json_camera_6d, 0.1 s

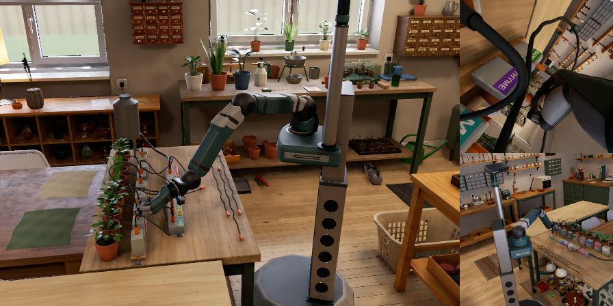R -347 204 1505, -98 19 11, -2 43 -90, 0, tips 17 35 107, 19 49 108, 7 45 62. Base. Camera 909, 1 -92 -39
{"arm": {"position": [-0.347, 0.204, 1.505], "rotation": [0.216, 0.883, 0.417, -0.015, 0.430, -0.903], "gripper": 0.000, "thumb": [0.017, 0.035, 0.107], "index": [0.019, 0.049, 0.108], "middle": [0.007, 0.045, 0.062]}, "base": [0.000, 0.000, 0.000]}

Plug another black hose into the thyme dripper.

{"arm": {"position": [-0.345, 0.215, 1.511], "rotation": [0.220, 0.881, 0.419, -0.012, 0.432, -0.902], "gripper": 0.000, "thumb": [0.019, 0.049, 0.099], "index": [0.022, 0.035, 0.097], "middle": [0.007, 0.045, 0.062]}, "base": [0.000, 0.000, 0.000]}
